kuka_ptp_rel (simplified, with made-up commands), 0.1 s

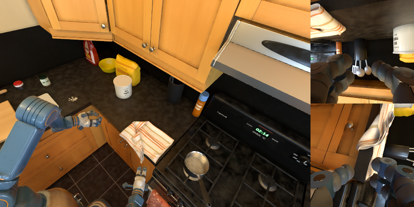R joints 43 64 27 124 -39 -43 -46, 505 -93 931, 76 53 -37, 30 22 93, 24, tips 0 -24 116, 15 23 118, -15 23 118. L joints -13 47 -61 126 -49 -75 -63, 515 331 1065, 91 -19 -38, 21 98 0, 26, tips 0 25 116, 15 -24 117, -15 -24 117. Torso joints 270. Camera 296 -293 1870, 53 41 -74, 67 -74 8

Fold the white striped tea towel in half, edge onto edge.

R: PTP_REL {A1 -0.51, A2 0.22, A3 0.22, A4 0.25, A5 2.31, A6 -0.58, A7 0.42}
